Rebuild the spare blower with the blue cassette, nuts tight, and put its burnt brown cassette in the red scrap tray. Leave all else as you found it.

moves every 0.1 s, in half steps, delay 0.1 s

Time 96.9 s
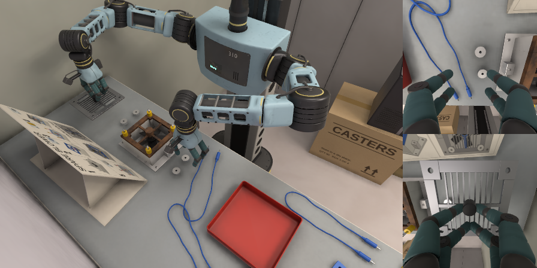C552 R391669433501600499422501563017t519483630i519516631m481506630r481496630e408628506 L481679369500600500422500562057t519537631i519463631m481463631r481537631e556615358

R452616531
R478610516e500524512
R494594506
R502572502
R504548500
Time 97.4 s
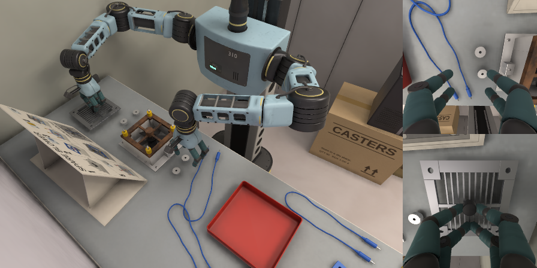C552 R383690438501600500422500563017t519483630i519516631m481506630r481496630e408634510 L481679369500600500422500562057t519537631i519463631m481463631r481537631e556615358

R504526500
hold
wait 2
Rt499516494i500475488m500478486r500523486
R502494500t500506498i500490497m500491496r500509496 L504498502
R502486502t500499500i500501500m500501500r500499500 L504486502
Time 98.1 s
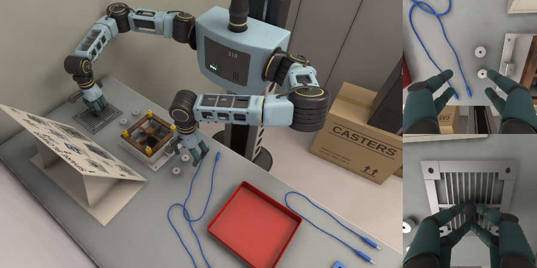C552 R383695438500600500422500563017t519483630i519516631m481506630r481496630e408635511 L481679369500600500422500562057t519537631i519463631m481463631r481537631e556615358

R502472502t500497500i500503500m500503500r500497500 L504472502
R504446500t500495500i500505500m500505500r500495500 L502456504
R508422496t500483500i500516499m500521500r500477500 L498444512
R518394486t500480500i500519500m500527500r500471500 L492444528
R532380472t500487500i500515500m500524500r500474500 L485452548
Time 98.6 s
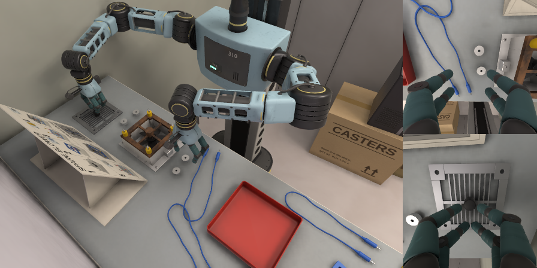C552 R383688438500600500422500563030t519476630i519522631m481513631r481489631e408634511 L481674370500600500422500562057t519537631i519463631m481463631r481537631e557613358

R555386449 L479464562
R577406429t500500501m500507500e497454434 L475476572
R595438411 L473486574
R607464401 L473494576e452482525
R613482395 L473498578e452484527
